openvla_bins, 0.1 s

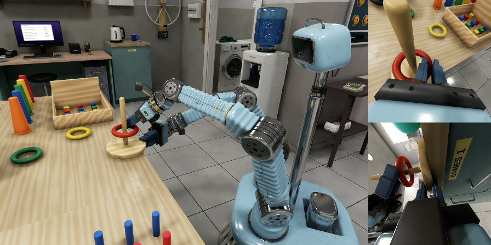R -152 75 919, -54 33 -77, -2 91 41, 18. L -206 2 888, -80 48 36, 16 -41 90, 16. Camera 459, 2 -91 -41

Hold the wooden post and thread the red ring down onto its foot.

128 128 128 128 128 128 26 128 137 132 128 128 128 26
